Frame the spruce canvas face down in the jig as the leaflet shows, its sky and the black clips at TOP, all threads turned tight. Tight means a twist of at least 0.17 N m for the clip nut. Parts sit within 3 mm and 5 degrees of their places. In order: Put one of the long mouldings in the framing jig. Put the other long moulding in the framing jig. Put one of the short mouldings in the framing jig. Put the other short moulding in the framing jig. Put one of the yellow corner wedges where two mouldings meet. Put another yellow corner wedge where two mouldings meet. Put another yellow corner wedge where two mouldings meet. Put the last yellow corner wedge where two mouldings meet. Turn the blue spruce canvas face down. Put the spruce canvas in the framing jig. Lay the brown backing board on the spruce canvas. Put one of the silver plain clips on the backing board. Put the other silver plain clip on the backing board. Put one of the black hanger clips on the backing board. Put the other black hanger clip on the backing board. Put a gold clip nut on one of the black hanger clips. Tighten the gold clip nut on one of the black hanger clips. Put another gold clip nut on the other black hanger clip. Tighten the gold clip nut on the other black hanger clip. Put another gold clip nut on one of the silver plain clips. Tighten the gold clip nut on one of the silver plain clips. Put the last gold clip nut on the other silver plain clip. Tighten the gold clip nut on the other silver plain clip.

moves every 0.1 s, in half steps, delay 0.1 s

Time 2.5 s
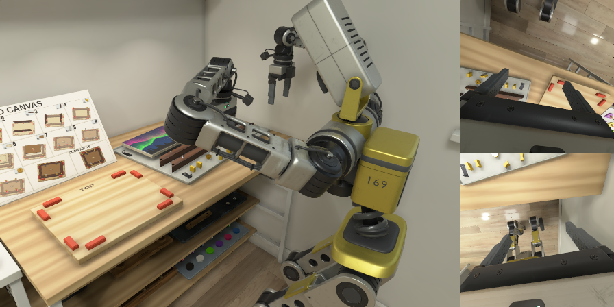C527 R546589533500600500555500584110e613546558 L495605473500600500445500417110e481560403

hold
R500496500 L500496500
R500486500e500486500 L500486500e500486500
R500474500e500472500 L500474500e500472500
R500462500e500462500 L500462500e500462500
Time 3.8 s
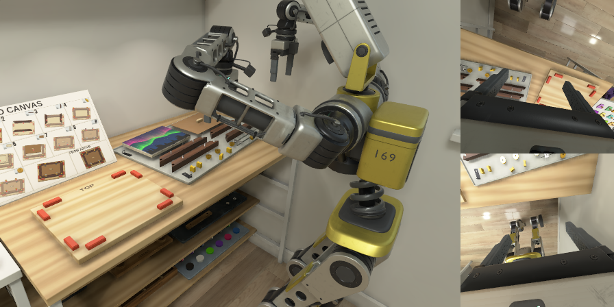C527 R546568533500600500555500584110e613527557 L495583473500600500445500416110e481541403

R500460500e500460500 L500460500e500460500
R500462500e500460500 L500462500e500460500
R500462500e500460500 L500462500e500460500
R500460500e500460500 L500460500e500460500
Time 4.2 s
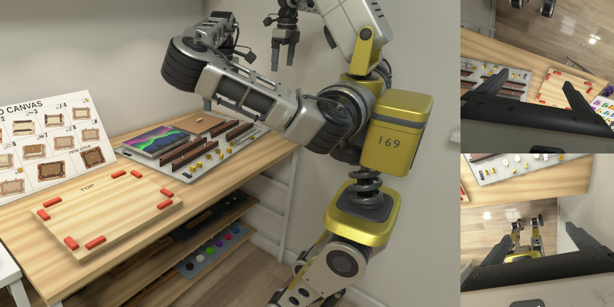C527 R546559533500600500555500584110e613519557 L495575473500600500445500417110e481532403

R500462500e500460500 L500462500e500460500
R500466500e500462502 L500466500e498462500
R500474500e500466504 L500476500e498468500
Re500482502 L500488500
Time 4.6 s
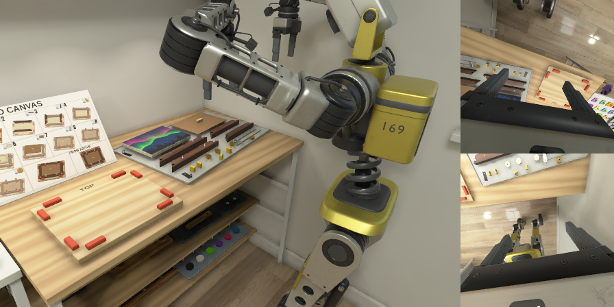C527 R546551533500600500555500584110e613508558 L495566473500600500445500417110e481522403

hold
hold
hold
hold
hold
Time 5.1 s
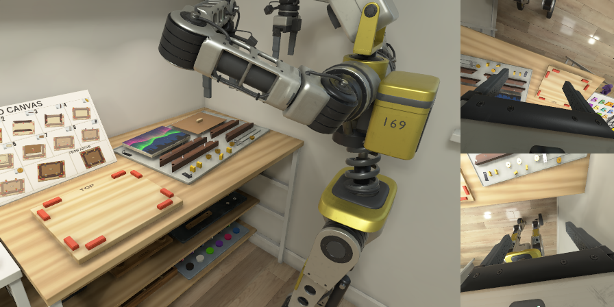C527 R546551533500600500555500584110e613508558 L495566473500600500445500416110e481522403

hold
R500502498498500500500
R498504494496502498500
R497508490494502498500
R497510486494502498500
R497512482490502497500
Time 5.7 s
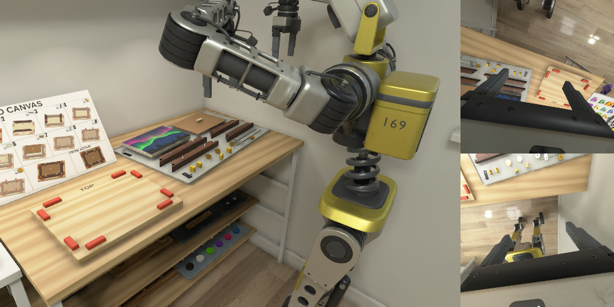C527 R546552532501600497556502583110e613508558 L495566473500600500445500416110e481522403

R495514480488504495500e485512509
R494518476486504495500e485516511
R496520472484506495500e485518511
R496520468481506493500e485518509
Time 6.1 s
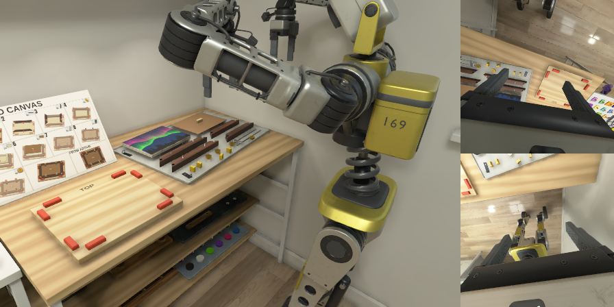C527 R545555528504599489558507581110e610510560 L495566473500600500445500417110e481522403

R496522466479508491500e481520509
R495522462479510491500e479524512
R495522458477510490500e479526514
R497522456475510488500e479528512
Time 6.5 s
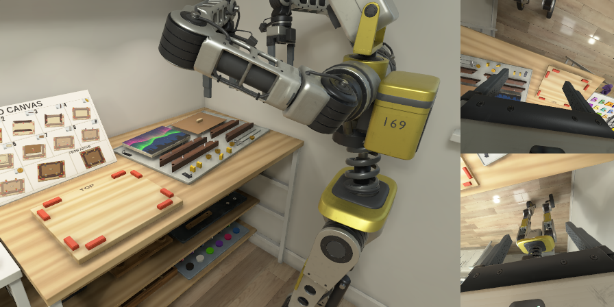C527 R544560520508596475563515576110e606515562 L495566473500600500445500416110e481522403

R499522454471512486500e479532512
R498520450471514484500e479538514
R498518448469514480500e477540514
R498514446468516478500e477542512
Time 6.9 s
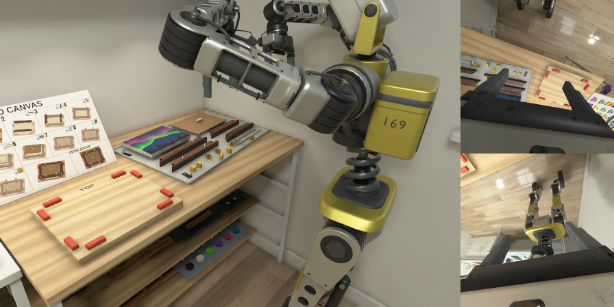C527 R544565509516587453573522565110e600524565 L495566473500600500445500416110e481522403

R498510446466518476500e479546512
R500508446466518474500e481550511
R500504446464518471500e481552509
R500500446464520467500e482554507
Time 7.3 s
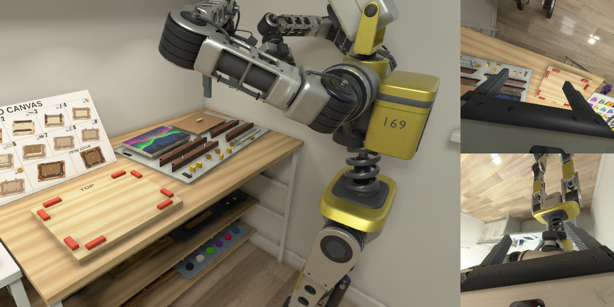C527 R543567499522571433583522551110e596531567 L495566473500600500445500417110e481522403

R498494448461520465500e486560507
R497490452461520463500e488564505
R493488458461520459500e490568503
R489484463461520455500e496570500
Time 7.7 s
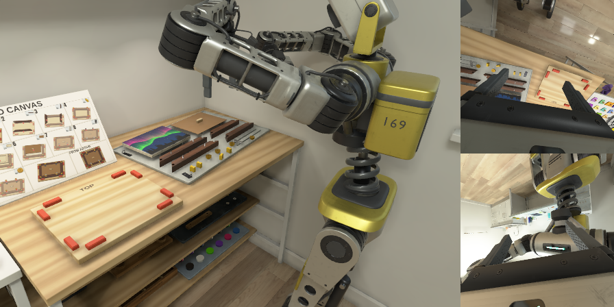C527 R543565487526539412595508531110e593547568 L495566473500600500445500416110e481522403

R486482467460520451500e500574498
R484480473458520449500e506574496
R481480481458518445500e510572493
R475482490458516443500e511574489
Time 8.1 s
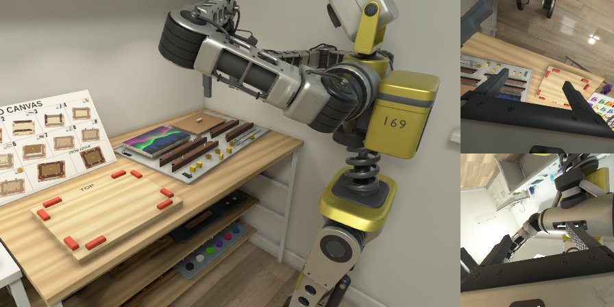C527 R540562481521507403597484520110e593559568 L495566473500600500445500417110e481521403

R472484498458514441500e515574485
R468488504456512439500e523574482
R467492512453510437500e527574478
R465498517453508437500e532572476
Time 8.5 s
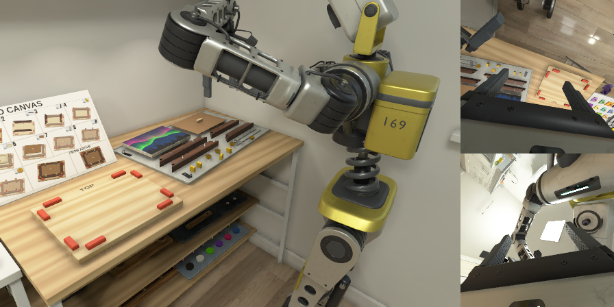C527 R534558480506470405584449521110e596574565 L495566473500600500445500417110e481522403

R467502520453506437500e536570471
R470502522452502439500e540568467
R474504524452498441500e541566463
R478504526450496443500e543564459
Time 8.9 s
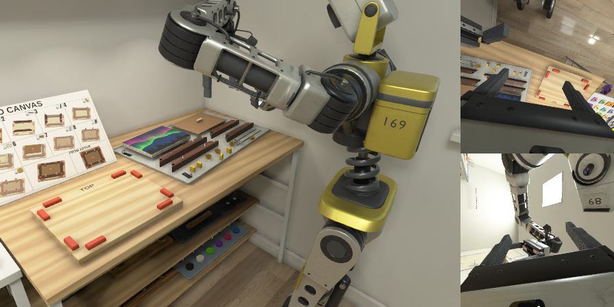C527 R527558484481442421555427540110e603589559 L495566473500600500445500417110e481522403

R482506529448494446500e549560454
R486508531448492450500e551556450
R488512535446492452500e554550448
R491516539446492452500e558544446
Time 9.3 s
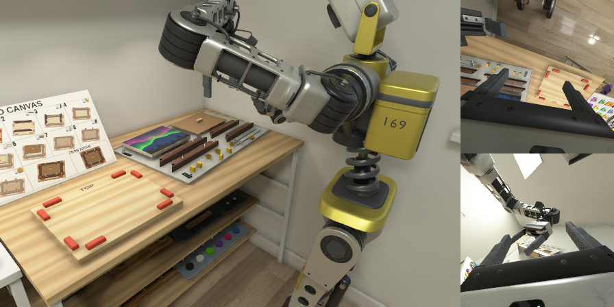C527 R523560490458429444522432570110e613602549 L495566473500600500445500416110e481522403

R495522542445490454500e562538441
R499530546445490456500e564532439
R501540548445492458500e566524439
R499548548447496458500e566518435
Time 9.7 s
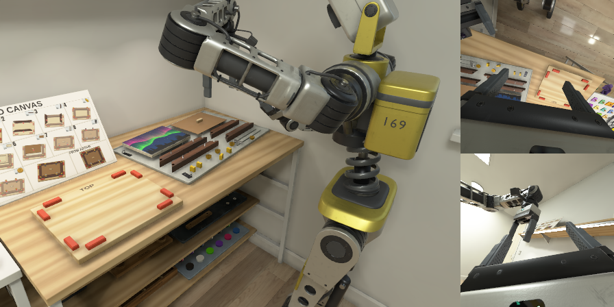C527 R522566500433431472495467594110e630611534 L495566473500600500445500417110e481522403

R496560550452502451500e565514431
R488574553468510446500e557510434
R480582552488516445500e540508443
R478582552504518448500e521508454
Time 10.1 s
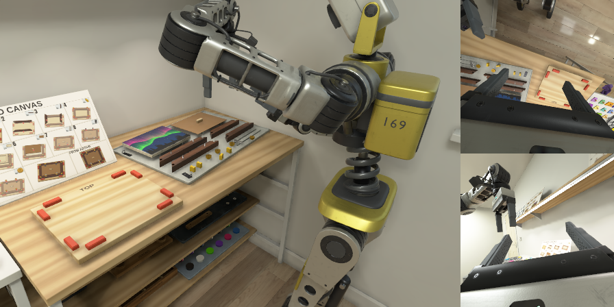C527 R521577510414451491491497600110e639613524 L495566473500600500445500416110e481522403

R480580554514520449500e508510465
R486578559520522448500e500510470
R494576563523522450500e496510472
R505576566521522450500
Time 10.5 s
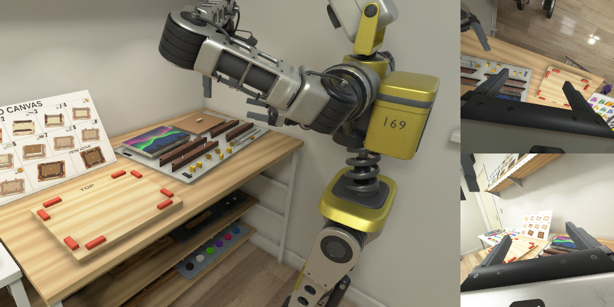C527 R517596523400491504505487599110e642615515 L495566473500600500445500416110e481522403

R515578571519524451500
R527576572514524449500e494508476
R541576569510524449500e494508474
R555576562506522449500e498508474
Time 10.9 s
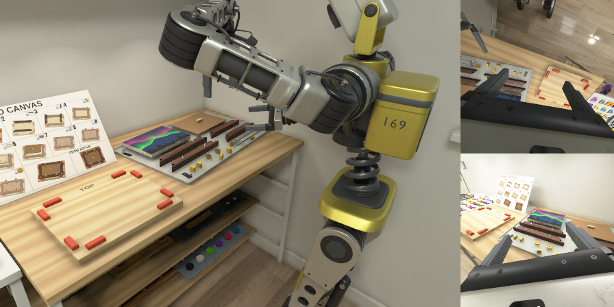C527 R520611536404521519513473595110e641616512 L495566473500600500445500417110e481522403

R566580555502524450500e500506472
R577582545496524450500e504502470
R592586531490526449500e512500465
R611592514484526449500e521496460
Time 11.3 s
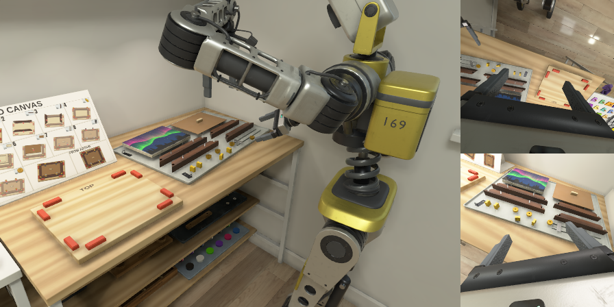C527 R536630549426557535518466592110e643617505 L495566473500600500445500417110e481521403

R628598493478528449500e531490454
R632594472476528452500e537482451
R624580461477526458500e539478455
R611566454477524466500e537474459
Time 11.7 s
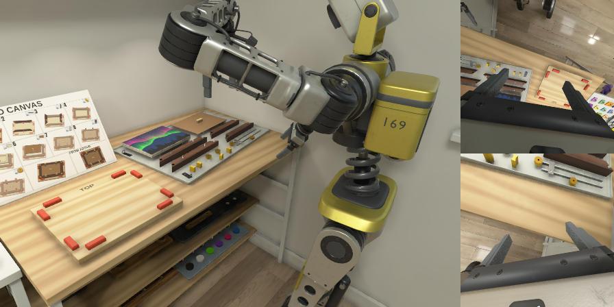C527 R559647548455581537524471593110e648614497 L495566473500600500445500416110e481522403

R601554453480522469500e535474463
R593542453482520473500e532474468
R587534456486518475500e530474470
R579528458486516477500e526476472
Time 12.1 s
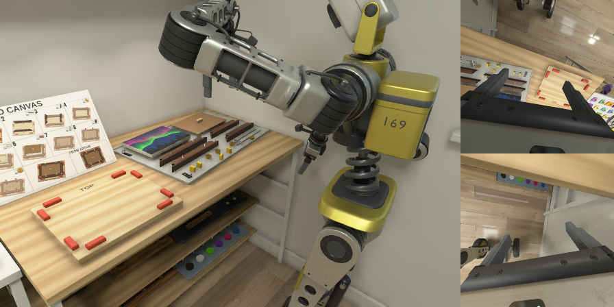C527 R581659538481594529533478592110e656609489 L495566473500600500445500417110e481522403

R571522461488514479500e522476476
R566516465491512481500e521478480
R558512468491510483500e519480483
R550510472493510486500e515482485
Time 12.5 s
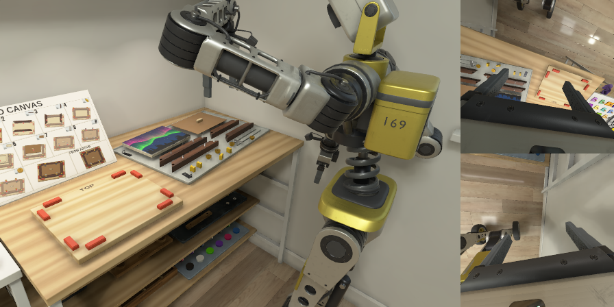C527 R597664530498598522539480590110e661603484 L495566473500600500445500416110e481522403

R542506475495508488500e513482487
R537504479495508490500
R529502484495506492500
R521502488497504492500
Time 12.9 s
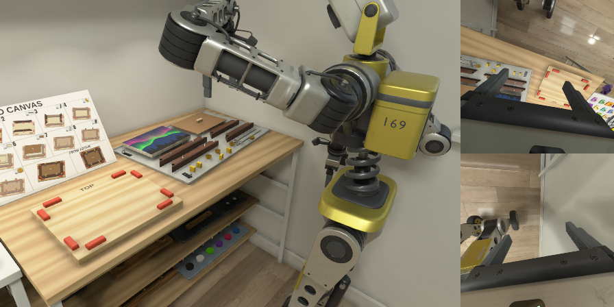C527 R607666525508598518543481588110e665599480 L495566473500600500445500416110e481522403

R512502493
R506502496498502498500
hold
R500500500500500500500
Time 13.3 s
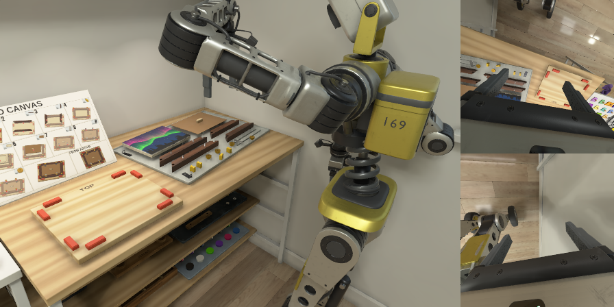C527 R610666523512598516545480587110e665598479 L495566473500600500445500416110e481522403

hold
hold
B502500497
B506500488
B512500475
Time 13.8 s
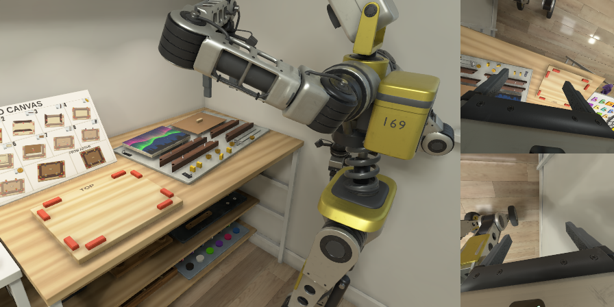C527 R610666523512598516545480587110e665598479 L495566474500600500444500417110e481522404

R500500502 B519499461
B526499449
L500500504 B531498439
R500500500 B534498432
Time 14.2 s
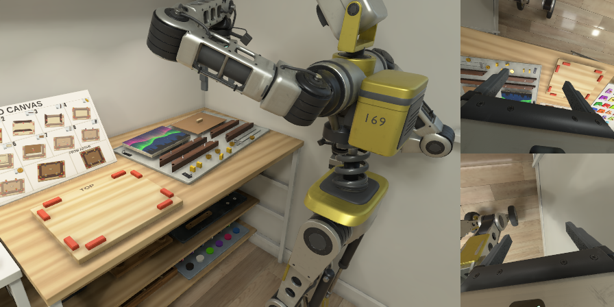C527 R614666526514598514558480579110e661598474 L492566495500600500433500426110e467522428

B536498427
L500500502 B537498424
B538497423
B537497425
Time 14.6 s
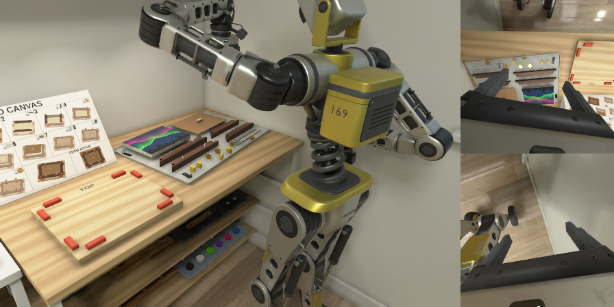C527 R618666528517598511572480567110e656598469 L493566522500600500420500441110e457522456

B534497430
B530498438
B526499448
L500500498 B521499458
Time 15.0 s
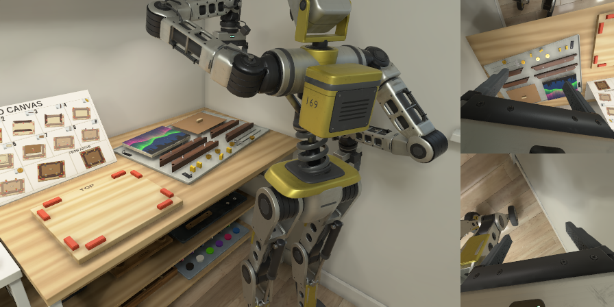C527 R624666530518598507584480551110e649598464 L500566549500600500409500458110e452522493

B515500470
R500500500 B508500484
L500498496
hold
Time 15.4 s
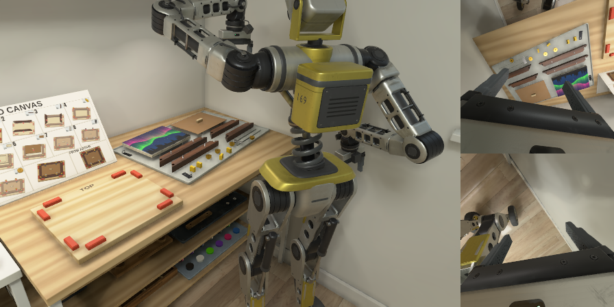C527 R626666531519598506587480544110e645598463 L504566559500600500406500465110e452522510

L500500498
hold
hold
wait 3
L506502500500498498500
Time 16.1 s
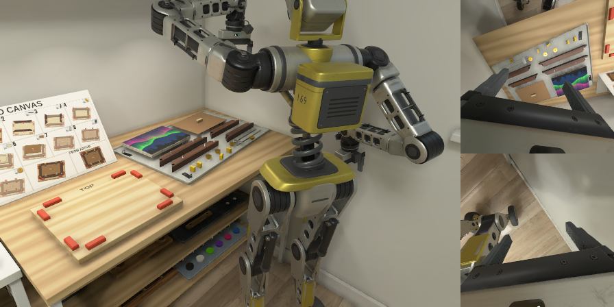C527 R626666531519598506587480545110e645598463 L504566558500600500406500465110e451522510

L514504499499494492500
L524506500499488486500
L532508500497484482500e498504500
L544508499494480476500e500500500
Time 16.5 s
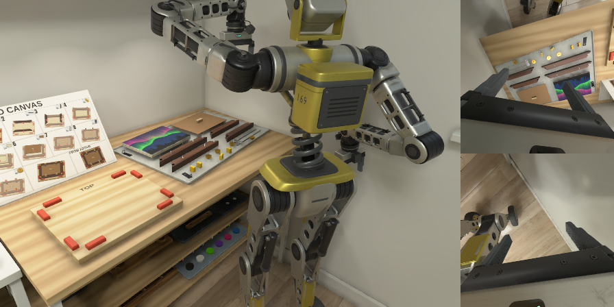C527 R626666531519598506587480545110e645598463 L507567558507600500409506459110e451523510

L554506498494474470500e498506500
L562504498490466467500e496512502
L568502497485462461500e496512502
L576496501481456457500e496512502
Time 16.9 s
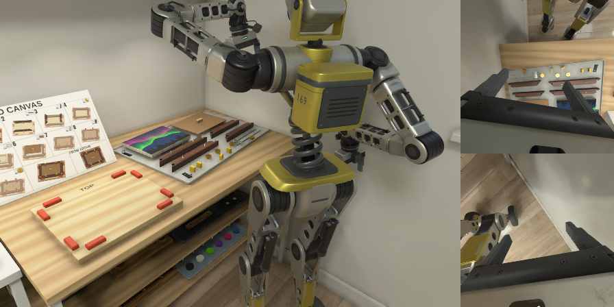C527 R626666531519598506587480545110e645598463 L519568558529596497423522440110e451524510

L580488502475450454500e494516502
L581480504468444450500e494518502
L581470510460440447500e494518502
L578462519452436443500e494520502
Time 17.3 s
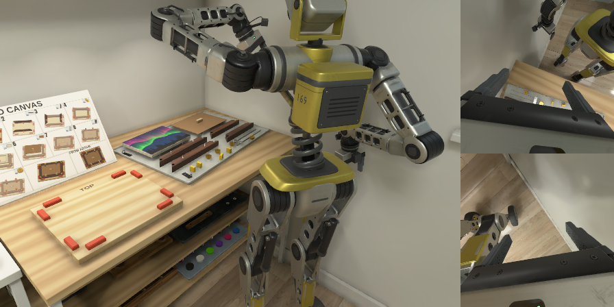C527 R626666531519598506587480545110e645598463 L536565558561579497461527412110e450527511

L570454527444432442500e494522502
L559448538435430438500e492520499
L546444549427428437500e494522500
L532446560417428436500e494524502
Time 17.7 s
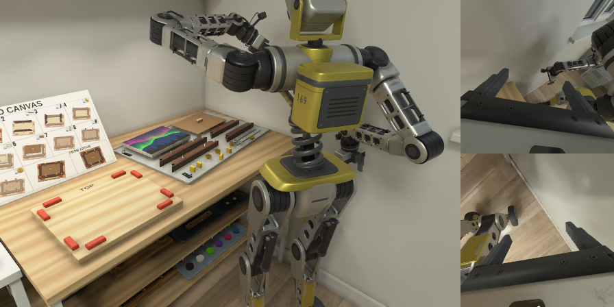C527 R626666531519598506587480545110e645598463 L551555565588547508515489402110e449530512

L519452567409430432500e496522504
L505464574405432431500e498522506
L491478577401434431500e500518506
L477496578397436431500e500518506
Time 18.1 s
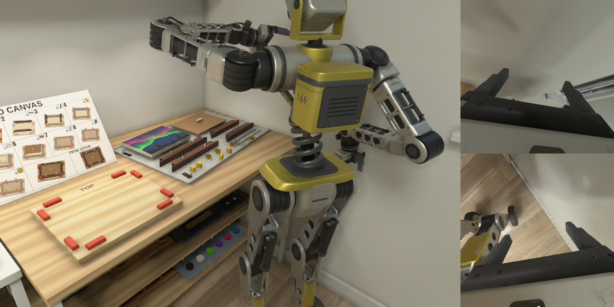C527 R626666531519598506587480545110e645598463 L553546582591513540530414458110e449535513

L465516577397436431500
L455538571399436429500
L446560562399434431500
L439578548401432433500e502512506
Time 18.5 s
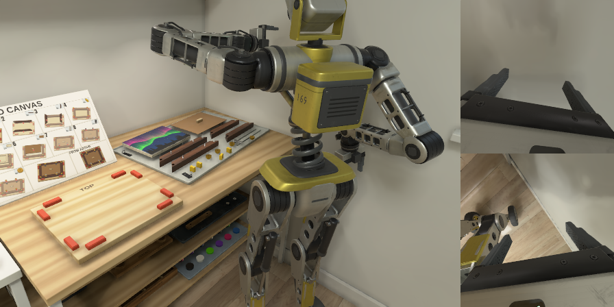C527 R626666531519598506587480545110e645598463 L546551595573511567489404528110e449538514

L438592532405432437500e502510506
L437604513412430442500e502514506
L437610494416428448500e502510506
L440612476420428454500e507506508
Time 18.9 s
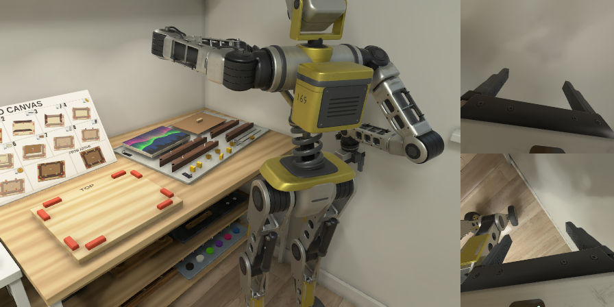C527 R626666531519598506587480545110e645598463 L531575600540541582425464555110e449542515

L445610460427428459500e507506508
L446604446431428467500e507508508
L449594435438430474500e502508506
L453584427445434482500e507506508
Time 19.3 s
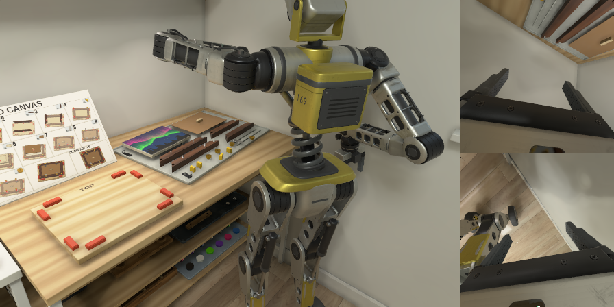C527 R626666531519598506587480545110e645599463 L521594591518569570402504521110e450543516

L456572423449438490500
L460560423454442495500
L467546424460448499500
L471536430466454500500
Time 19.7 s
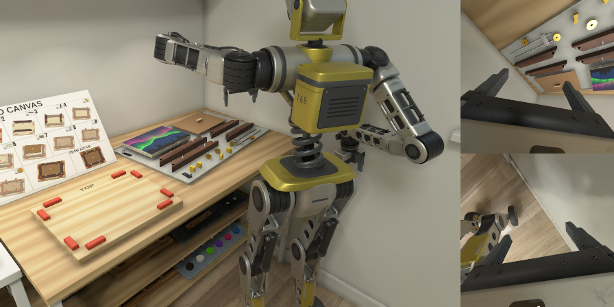C527 R626666531519598506587480545110e645598463 L512609575497590544404510473110e451545517

L475528436472462504500
L478522445476468506500
L483516455480474505500
L485510465486480505500
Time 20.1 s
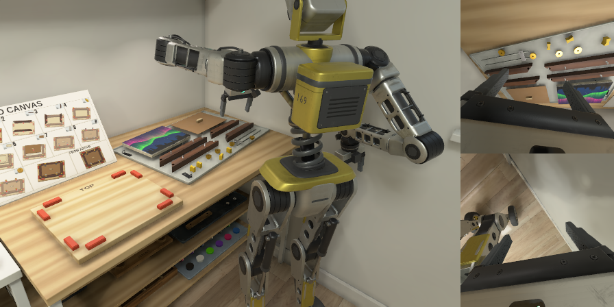C527 R626666531519598506587480545110e645598463 L506615561485596521416499445110e451548518

L490506475490486505500
L495502486494492502500
hold
L500500500
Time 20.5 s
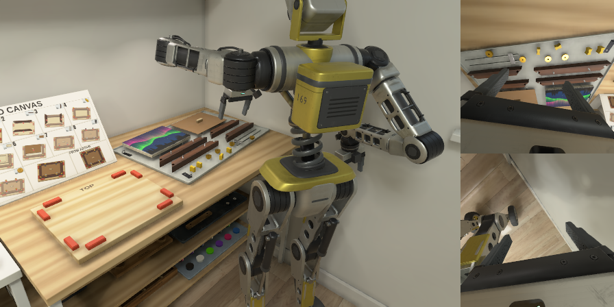C527 R626666531519598506587480545110e645598463 L505616557482597516421495439110e451548518

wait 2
L500500500500500500460
L500500500500500500460
L500500500500500500460
L500500500500500500465
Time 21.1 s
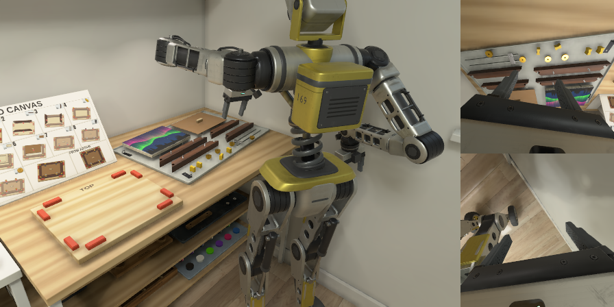C527 R626666531519598506587480545110e645598463 L505616557482597516421495440070e451548518

hold
hold
hold
hold
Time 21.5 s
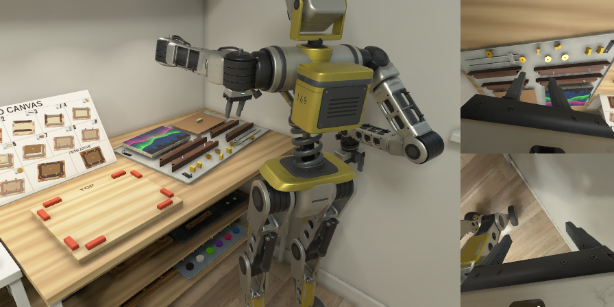C527 R626666531519598506587480545110e645598463 L505616557482597516421495440040e451548518

hold
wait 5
L494488500500494498500
L486482501502486496500
L466494500503464492500e476492472
